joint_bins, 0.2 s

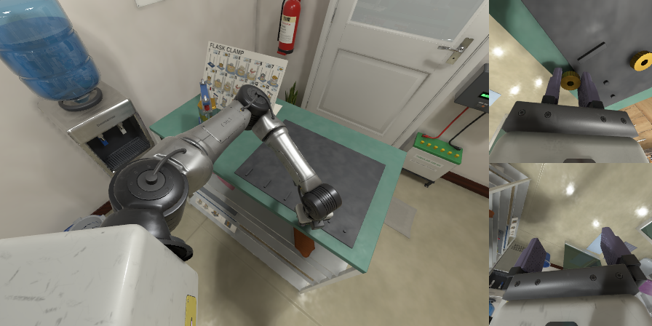R joints 100 62 -90 109 98 -97 47, 479 -336 299, 0 0 -100, 0 -100 0, 94. L joints 70 60 -99 121 -120 77 -21, 411 297 36, 9 11 -99, 100 3 10, 30. Torso joints 412. Base. Head 83 53. Camera 169 74 673, 7 60 -80, 99 -12 0

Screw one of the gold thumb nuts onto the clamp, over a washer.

128 128 128 128 128 128 128 255 135 140 137 141 141 142 149 0 128 128 128 128 128 128
